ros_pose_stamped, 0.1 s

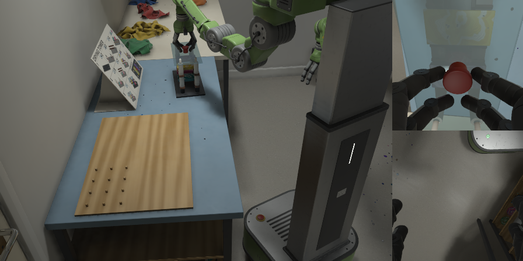R 338 -311 22, 0 0 -100, 0 100 0, 126, tips 18 -74 147, 18 74 147, -18 74 147, -18 -74 147. L 679 236 187, 12 -7 -99, 36 93 -2, 29, tips 19 23 147, 18 -22 147, -18 -12 143, -18 12 143. Base. Camera -830 936 887, 73 -35 -58, -47 -88 -5
right_pose: {position: {x: 0.3378, y: -0.3108, z: 0.0222}, orientation: {x: 0.000, y: -1.000, z: 0.000, w: 0.001}}
right_gripper: {position: 0.1261}
right_thumb: {thumb_x: 0.0184, thumb_y: -0.0738, thumb_z: 0.1467}
right_index: {index_x: 0.0184, index_y: 0.0736, index_z: 0.1467}
right_middle: {middle_x: -0.0184, middle_y: 0.0736, middle_z: 0.1467}
right_ring: {ring_x: -0.0184, ring_y: -0.0736, ring_z: 0.1467}
left_pose: {position: {x: 0.6789, y: 0.2357, z: 0.1866}, orientation: {x: 0.184, y: 0.980, z: -0.021, w: 0.068}}
left_gripper: {position: 0.0289}
left_thumb: {thumb_x: 0.0187, thumb_y: 0.0227, thumb_z: 0.1469}
left_index: {index_x: 0.0184, index_y: -0.0222, index_z: 0.1473}
left_middle: {middle_x: -0.0184, middle_y: -0.0116, middle_z: 0.1435}
left_ring: {ring_x: -0.0184, ring_y: 0.0123, ring_z: 0.1433}
base: {forward: 0.0000, left: 0.0000, turn_left: 0.000}

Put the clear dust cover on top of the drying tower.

right_pose: {position: {x: 0.3377, y: -0.3106, z: 0.0223}, orientation: {x: 0.000, y: -1.000, z: 0.000, w: 0.000}}
left_pose: {position: {x: 0.6787, y: 0.2356, z: 0.1869}, orientation: {x: 0.184, y: 0.980, z: -0.021, w: 0.068}}
left_gripper: {position: 0.0503}
left_thumb: {thumb_x: 0.0187, thumb_y: 0.0333, thumb_z: 0.1469}
left_index: {index_x: 0.0184, index_y: -0.0332, index_z: 0.1463}
left_middle: {middle_x: -0.0184, middle_y: -0.0316, middle_z: 0.1465}
left_ring: {ring_x: -0.0184, ring_y: 0.0313, ring_z: 0.1463}
base: {forward: -0.0001, left: -0.0001, turn_left: 0.000}
